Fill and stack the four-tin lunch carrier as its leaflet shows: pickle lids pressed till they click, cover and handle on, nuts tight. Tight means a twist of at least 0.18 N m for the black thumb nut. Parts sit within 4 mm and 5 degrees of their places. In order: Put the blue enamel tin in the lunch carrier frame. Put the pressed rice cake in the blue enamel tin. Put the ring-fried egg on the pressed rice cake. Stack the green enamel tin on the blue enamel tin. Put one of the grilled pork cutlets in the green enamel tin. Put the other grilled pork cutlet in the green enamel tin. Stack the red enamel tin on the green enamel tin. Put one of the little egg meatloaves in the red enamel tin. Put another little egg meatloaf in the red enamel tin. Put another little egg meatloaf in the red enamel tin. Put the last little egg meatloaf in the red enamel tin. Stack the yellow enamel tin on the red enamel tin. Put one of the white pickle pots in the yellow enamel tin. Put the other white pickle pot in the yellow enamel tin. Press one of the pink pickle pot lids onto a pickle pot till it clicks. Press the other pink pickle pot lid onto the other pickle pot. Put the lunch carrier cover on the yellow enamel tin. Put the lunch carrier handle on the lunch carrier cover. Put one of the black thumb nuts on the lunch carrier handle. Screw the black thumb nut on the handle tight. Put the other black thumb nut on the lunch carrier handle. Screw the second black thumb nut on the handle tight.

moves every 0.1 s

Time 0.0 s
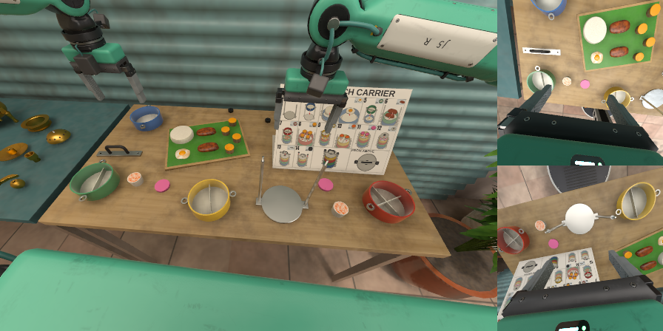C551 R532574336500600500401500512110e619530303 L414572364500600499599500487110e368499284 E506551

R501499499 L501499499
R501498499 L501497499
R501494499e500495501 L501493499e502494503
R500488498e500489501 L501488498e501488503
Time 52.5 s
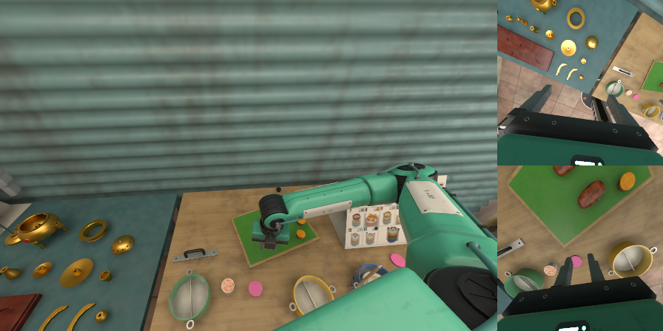C540 R513662324500600500600500490030e608590333 L363576310500600499594500533110e358503218 E480540

R448516479500490501500e443525520
R449516477500490501500e443524515
R450515474500490500500e441524510
R450515473500490500500e440522506
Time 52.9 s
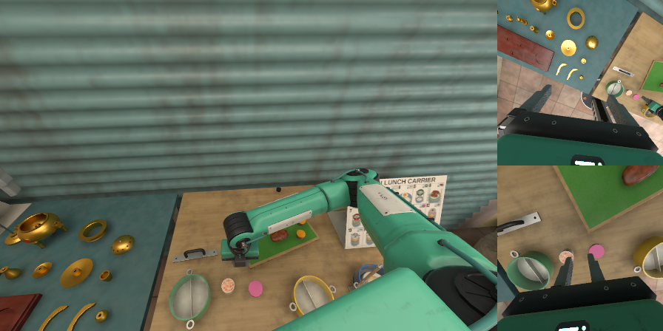C540 R490669314501600500600499506030e582601340 L363576310500600499594500533110e358503218 E480540

R452516474500490501500e443518502
R451516474501490501500
R457517477501491501500
R464518480500493501500
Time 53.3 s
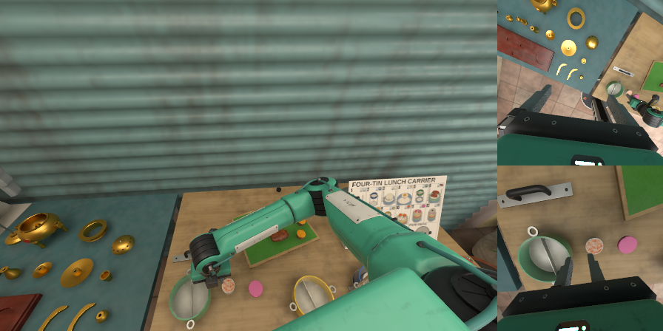C540 R470677303500600501598500520030e557609340 L363576310500600499594500533110e358503218 E480540

R478516488500496501500
R491513494500498500500
R498507498
R501501500500500501500
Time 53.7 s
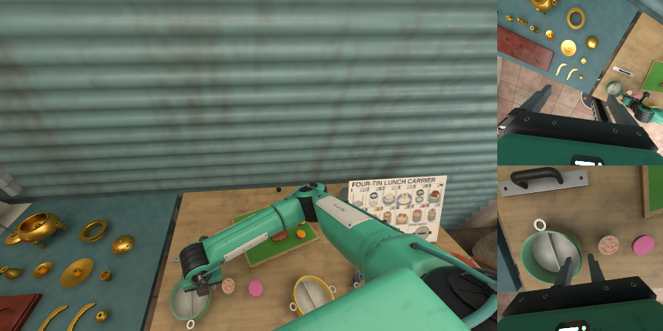C540 R465682301500600500597500523030e550613337 L364576310500600499594500533110e358503219 E480540

hold
hold
hold
hold
hold
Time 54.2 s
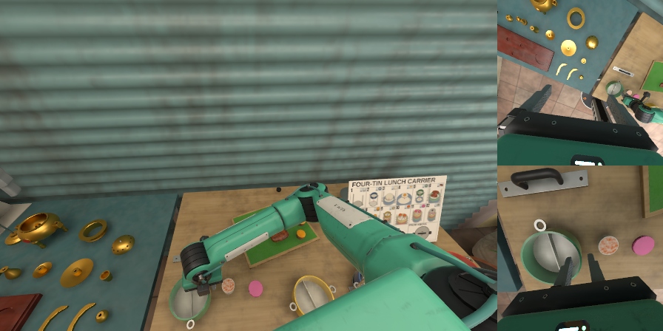C540 R465682301500600500597500523030e550613337 L363576310500600499594500533110e358503219 E480540

R502499500
hold
R502499499
hold
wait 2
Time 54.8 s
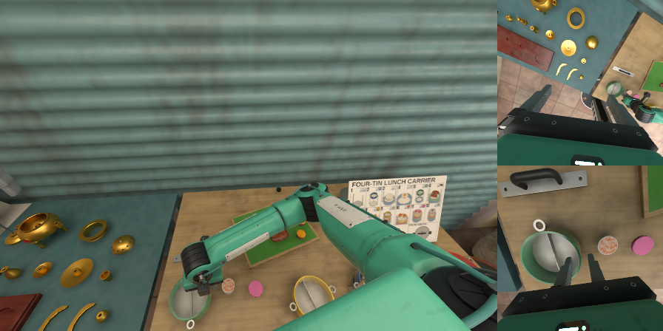C540 R465681301500600500597500523030e551613337 L363576310500600499594500533110e358503219 E480540

R501502499500499500500
R501504499
R500505498500499500500
R500505498500499500500
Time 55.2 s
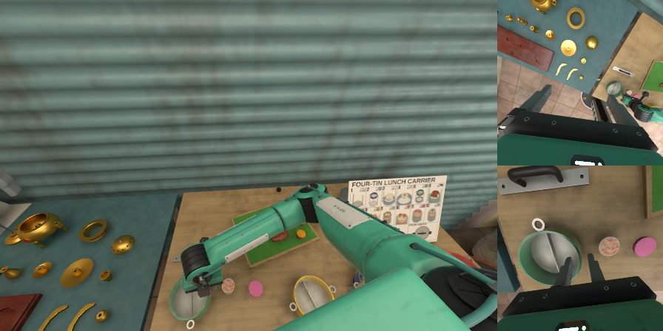C540 R465684301500600500597500524030e550613337 L363576310500600499594500533110e358503219 E480540

R501505499
R502505499
R502505499
R501505500
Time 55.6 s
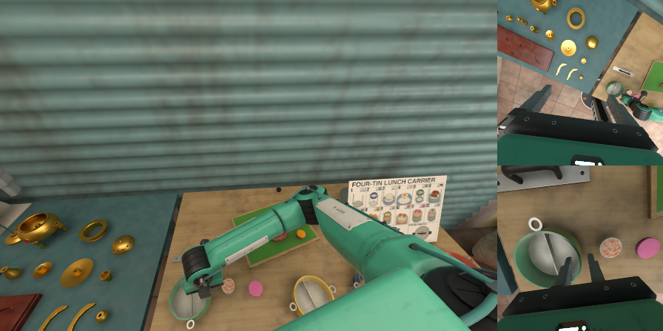C540 R465686301500600500597500524030e550615336 L363576310500600499594500533110e358503219 E480540

R501504500
R501504500
R501505500
R501505499
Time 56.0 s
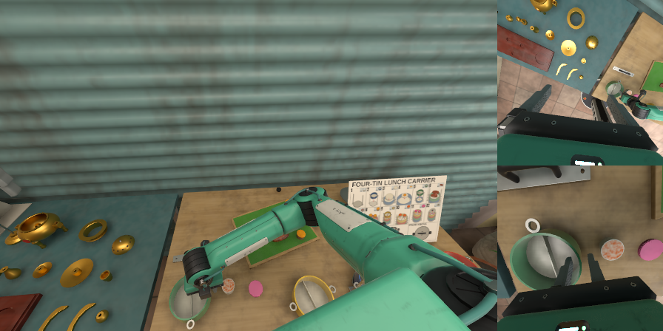C540 R465689301500600500597500524030e550615335 L363576310500600499594500533110e358503219 E480540

R501505499
R501505499
R501503499
R502501499
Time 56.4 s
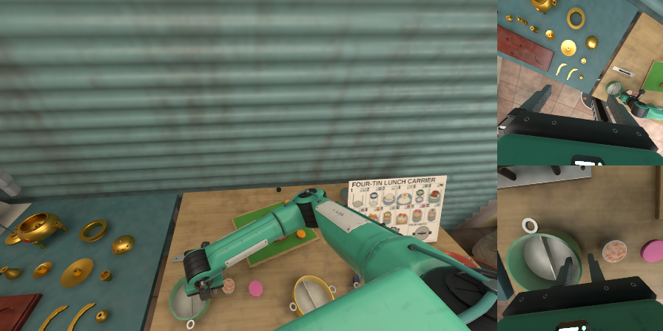C540 R465690301500600500597500524030e550616335 L363576310500600499594500533110e358503219 E480540

hold
hold
R501499500
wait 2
R501499499500500500470
hold
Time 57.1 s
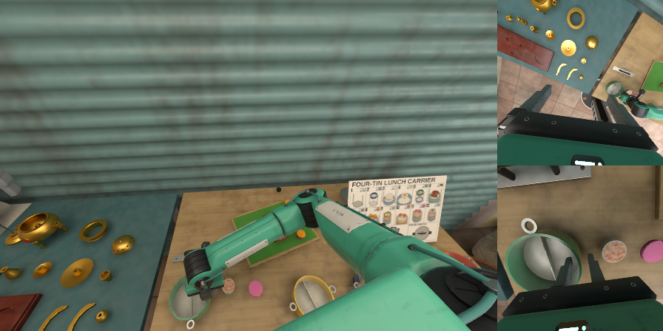C540 R465690301500600500597500524026e550617335 L363576310500600499594500533110e358503219 E480540

hold
R501500500
hold
hold
R501496500
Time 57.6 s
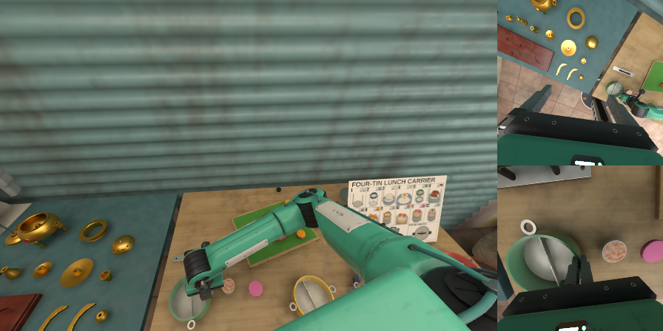C540 R465690301500600500597500524004e550617335 L363576310500600499594500533110e358503219 E480540

R501490500e498493505
R503480500500499500500
R508470502500498501500
R519466506500495501500
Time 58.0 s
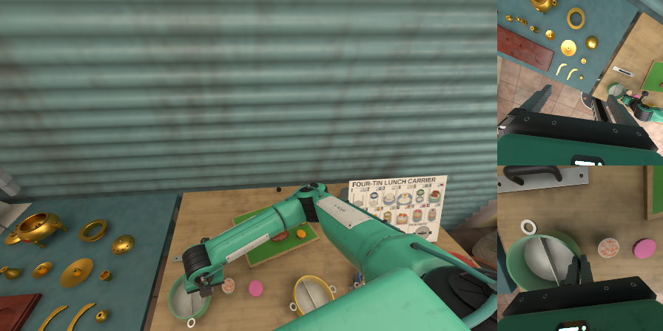C540 R467682301500600500597500526004e552612338 L364576310500600499594500533110e358503218 E480540

R535467512500490500500
R545470517499488500500
R549474519499487500500
R551476519500486500500e553468506
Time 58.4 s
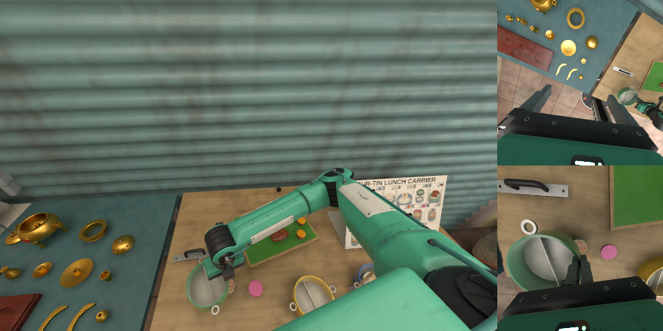C540 R484669308500600500591500542004e570601343 L364576310500600499594500533110e358503218 E480540

R552476519500485500500e555465502
R551476518500486500500e556466496
R551476517500486500500
R552476516500485500500
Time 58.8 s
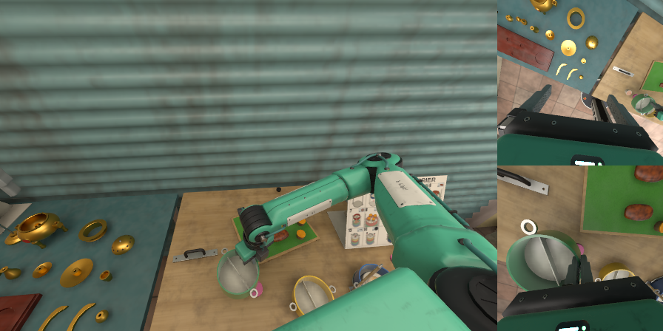C540 R507659316500600500579500561004e595586341 L363576310500600499594500533110e358503218 E480540

R553476514500486500500
R553476513500486500500
R552476511500486500500
R553476509500486500500e554473458
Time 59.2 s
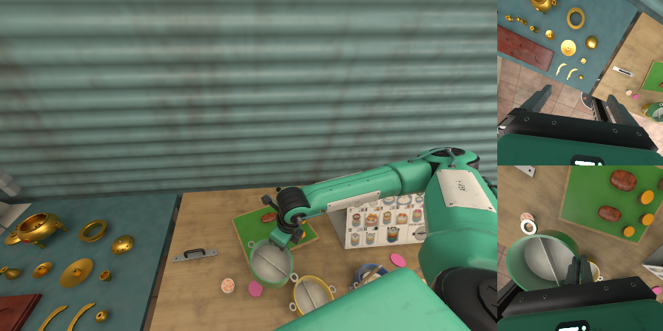C540 R530649322500600500563500578004e621574327 L363576310500600499594500533110e357503218 E480540

R553476507500486500500e549474453
R553476505500485500500
R553476503499485499500
R554476501499486499500
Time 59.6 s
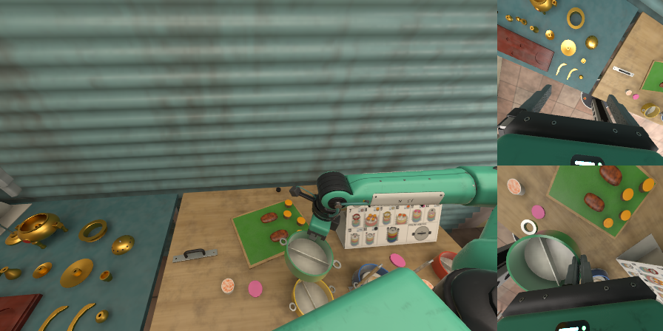C540 R553639325500600500544500590004e642564303 L363576311500600499594500533110e357503219 E480540

R554476499500486500500
R554476497500486500500
R554476496500486500500e521496433
R554477495500486500500e514500435
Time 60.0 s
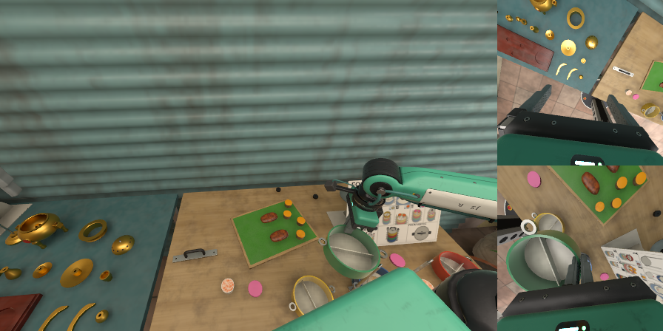C540 R577628324499600500523500597004e654561272 L363576311500600499594500533110e357503219 E480540

R554477495500486499500e509503439
R554481495500486499500
R554488495500486500500
R546501495499488500500
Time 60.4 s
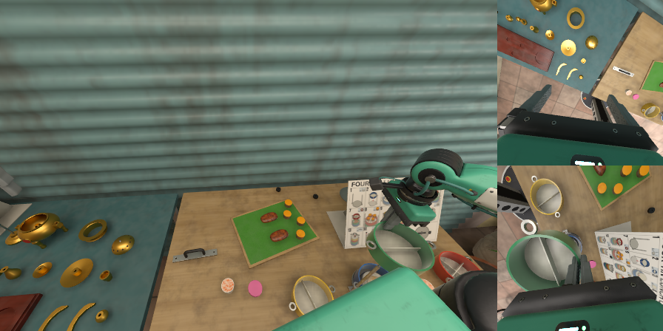C540 R602620322499600500501500600004e656561245 L363576311500600499594500533110e357503219 E480540

R533516497499491499500e498499481 Le500500500
R520522498500495499500
R509519499500498499500
R502511499
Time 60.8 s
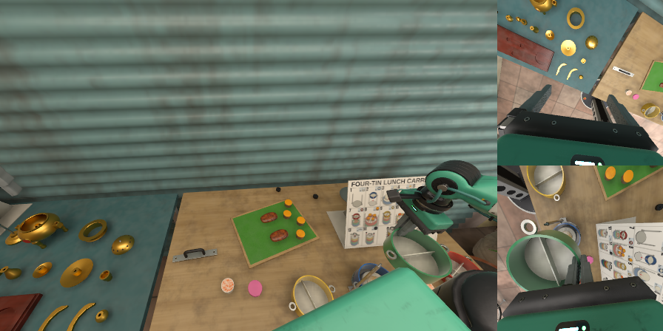C540 R611628321500600500492500600004e655560239 L363576311500600499594500533110e357503219 E480540

hold
hold
hold
R500499499
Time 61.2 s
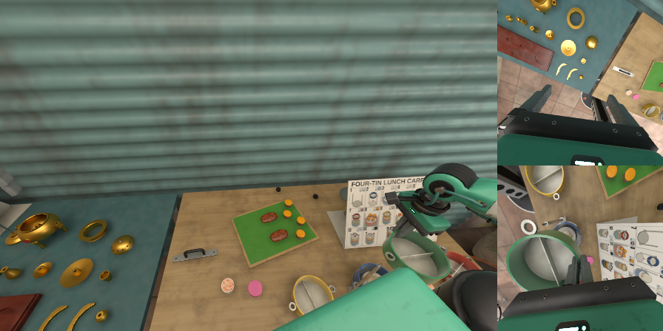C540 R611630321500600500492500600004e655560240 L363576311500600499594500533110e357503219 E480540

hold
hold
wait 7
R499498498
R498498498
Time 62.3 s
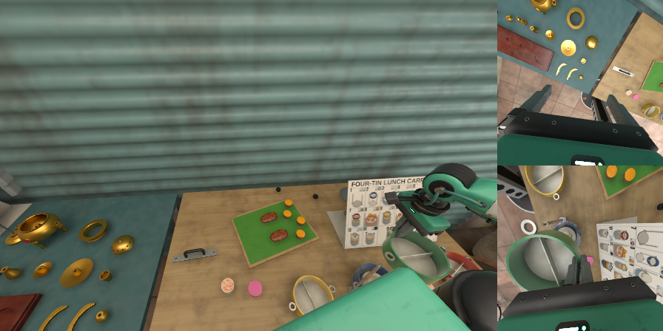C540 R611630321500600500492500600004e655560240 L363576311500600499594500533110e357503219 E480540

hold
hold
hold
R501504498499501500500
R502510497499502500500
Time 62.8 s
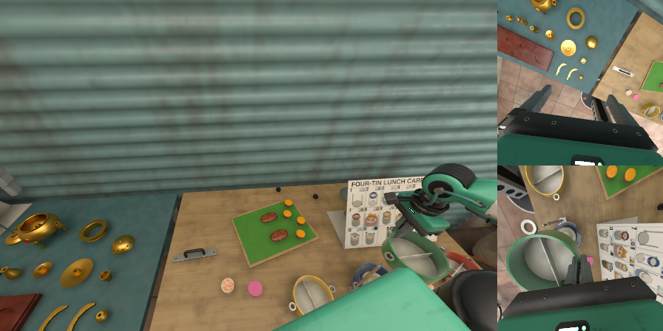C540 R611631321500600500493500600004e655560240 L363576311500600499594500533110e357503219 E480540

R502519498e501501504
R501527498e501503508
R500527499
R499521499
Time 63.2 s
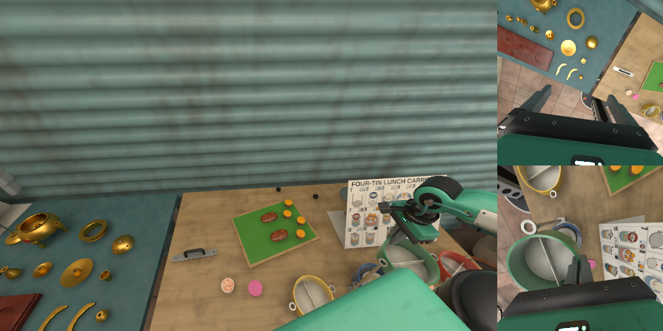C540 R612641321500600499494501600004e656560243 L363576311500600499594500533110e357503219 E480540

R499514498
R500507498
R500503498
R500501499500500501500
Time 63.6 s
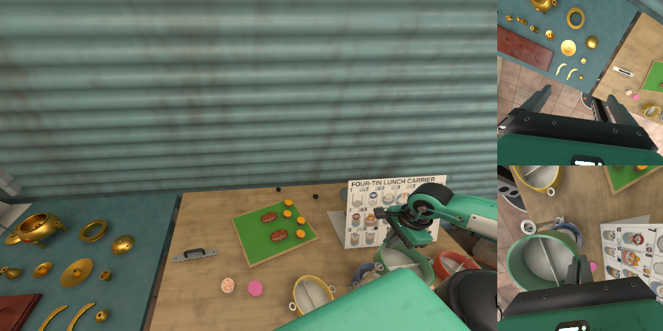C540 R612646321501600499494501600004e656559245 L363576311500600499594500533110e357503219 E480540

R500500499
hold
hold
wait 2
R500498499
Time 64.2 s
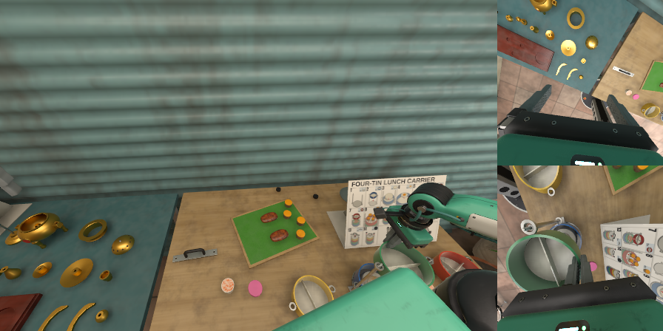C540 R612646321500600499494501600004e656559245 L363576311500600499594500533110e357503219 E480540

R500496499501501501500
R500494499501501501500
R499493499501500501500
hold
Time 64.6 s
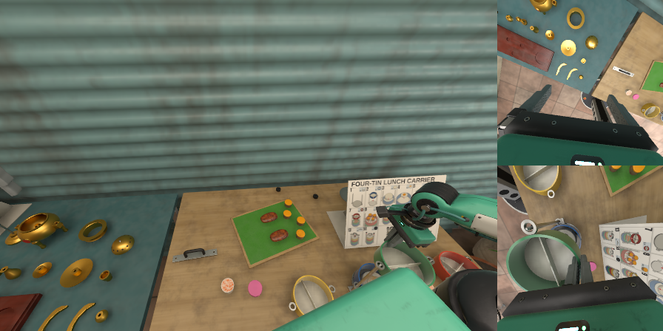C540 R612644321499600501494499600004e656559243 L363576311500600499594500533110e357503219 E480540

hold
hold
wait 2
R500498498
hold
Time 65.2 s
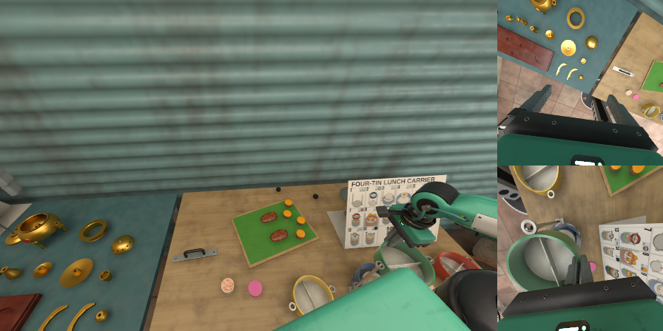C540 R612644321499600501494499600004e656559243 L363576311500600499594500533110e357503219 E480540

hold
hold
R501501499499500500500
R501503500
R500504500499500499500
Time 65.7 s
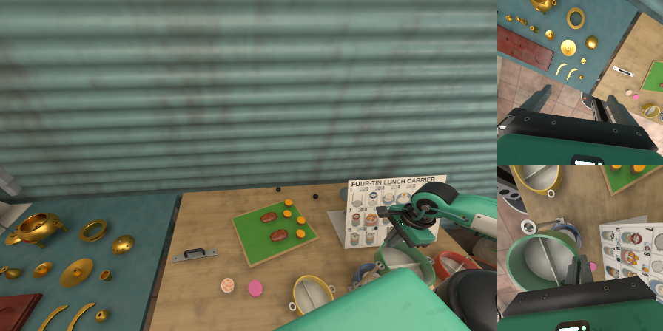C540 R612645321499600500494500600004e656559244 L363576311500600499594500533110e357503219 E480540

R500503499
R500502498
hold
R500500498
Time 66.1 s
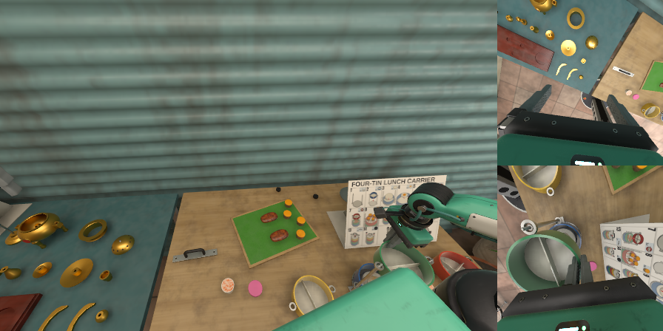C540 R612646321501600499494501600004e656559245 L363576311500600499594500533110e357503219 E480540

hold
hold
hold
hold
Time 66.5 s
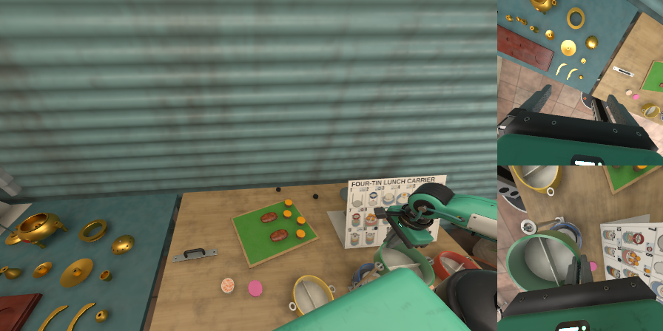C540 R612646321500600499494501600004e656559245 L363576311500600499594500533110e357503219 E480540

R499505500501500502500e501505498
R499513500502500502500
R500525500
R500537500
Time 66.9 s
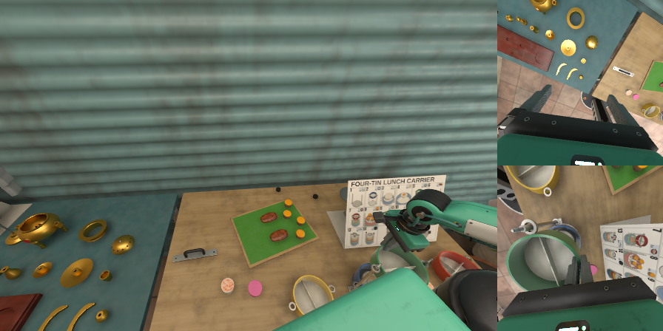C540 R612653321498600501494499600004e656560247 L363576311500600499594500533110e357503220 E480540

R499545500e501504529
R499545500
R499536500
R499524499500500501500e497496526
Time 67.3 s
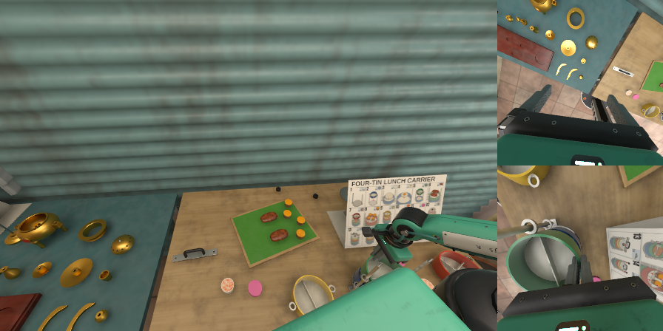C540 R612672321498600501495499600004e656561259 L363575311500600499594500533110e357503219 E480540

R499514499e497494521
R499508499e498496515
R499503499
R499501500501500500512
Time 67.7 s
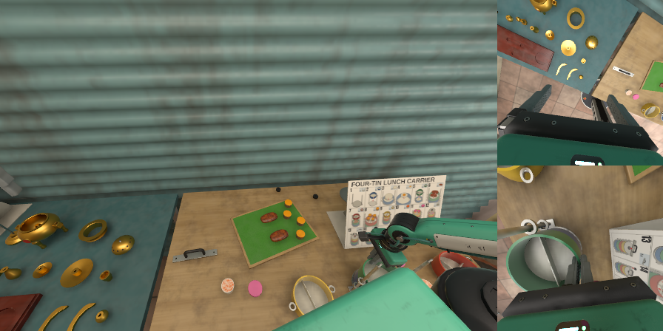C540 R612677321498600500495500600004e655560266 L363576311500600499594500533110e357503219 E480540

hold
hold
hold
hold
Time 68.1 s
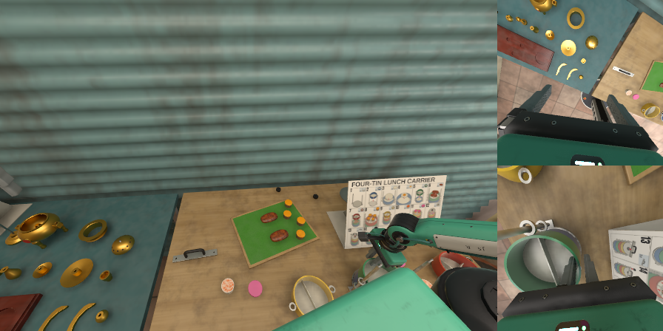C540 R612678321498600501495499600016e655560266 L363576311500600499594500533110e357503219 E480540

hold
hold
hold
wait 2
R500492499
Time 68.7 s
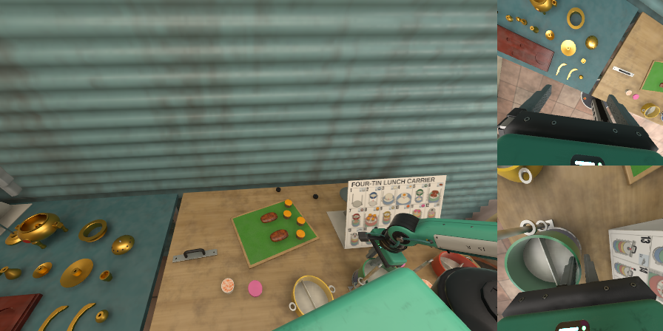C540 R612677321498600501495499600016e655560266 L363576311500600499594500533110e357503219 E480540

R500484499
R499477499
R496473500500499500500
R484479505500498500500
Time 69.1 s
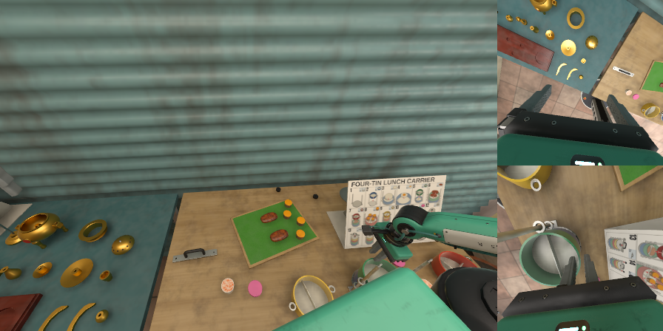C540 R610667322498600501494499600016e656558260 L363576311500600499594500533110e357503219 E480540

R471489511500497500500
R458500518500496500500
R450508521500495499540
R447511521500494499540
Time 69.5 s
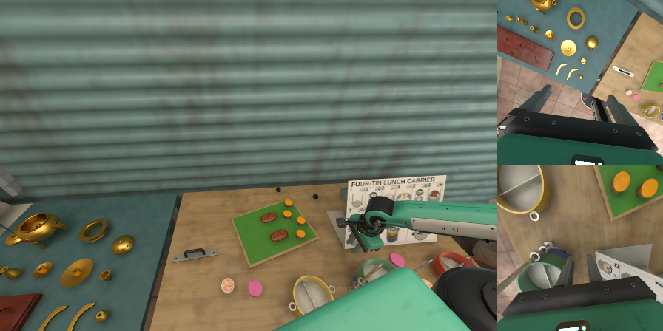C540 R591668330499600501487499599035e653561276 L363576311500600499594500533110e357503219 E480540

R447512521500494500535
R446512521500495500500
R447511521500495499500e466514562
R447511521500494500500e461511559
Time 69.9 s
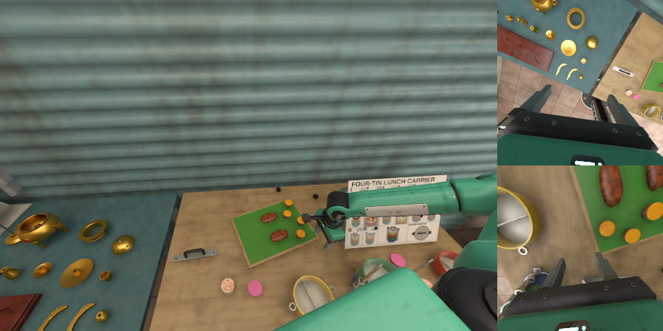C540 R567674340500600500479500598059e641567304 L363576311500600499594500533110e357503219 E480540

R447512521500494500500
R447513521500494500500
R449513520500495500500
R453514519501495500500
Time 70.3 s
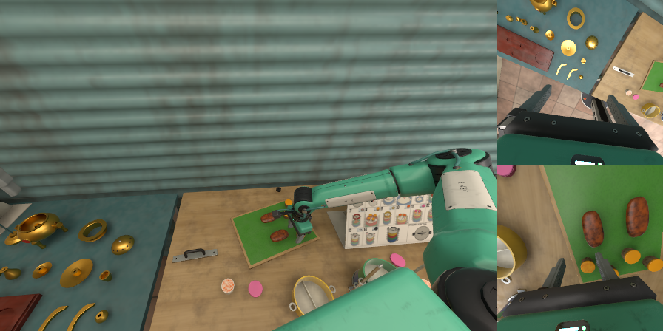C540 R544680350500600500471500596059e622574326 L363576310500600499594500533110e357503218 E480540

R459516516501496500500
R474515510500497500500
R488512504
R497506500
